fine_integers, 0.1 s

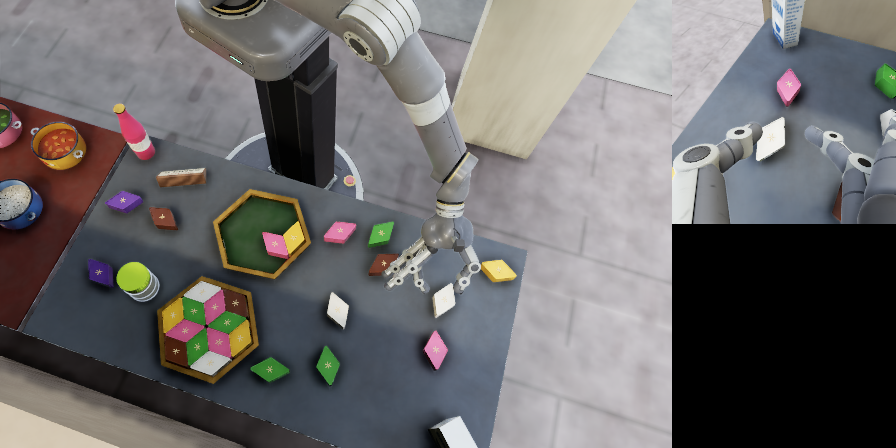R 195 682 901, 57 43 -70, 60 -80 0, 54, tips 0 -40 176, 30 125 157, 0 38 178, -30 125 157. Camera 628 681 2034, -33 -23 -92, -60 80 2
19452,68235,90089,-25525,-8544,-10767,5428,0,-3980,17570,3034,12481,15693,0,3778,17807,-3034,12483,15692

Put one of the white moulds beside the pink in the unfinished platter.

19126,70037,88462,-25147,-9020,-10721,5472,0,-3991,17576,3034,12398,15684,0,3748,17809,-3034,12398,15683
